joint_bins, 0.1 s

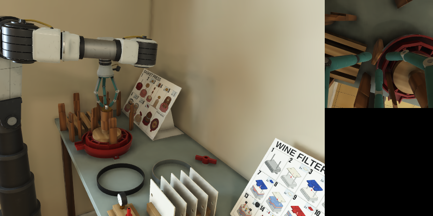R joints 84 28 -93 98 -96 85 8, 465 -14 165, 0 0 -100, -47 -88 0, 30, tips 0 -22 200, 18 11 200, -18 11 200. Torso joints 489. Base. Camera -320 -1073 674, 70 61 -37, 67 -74 6

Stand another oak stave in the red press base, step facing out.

126 128 127 127 126 126 128 44 128 128 128 128 128 128 128 128 128 128 128 128 128
